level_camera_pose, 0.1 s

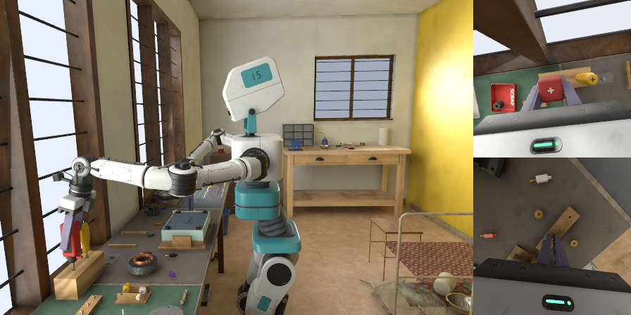R -260 541 1610, 0 100 0, 88 0 47, 8. L -539 411 942, -29 96 1, 4 1 100, 42. Base. Camera 576, 0 15 99, 100 2 0
R435635652500600500588500547008 L365603485471596501504501600042 B500500500

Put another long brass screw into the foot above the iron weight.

R435635652500600500588500547000 L365603485471596501504501600032
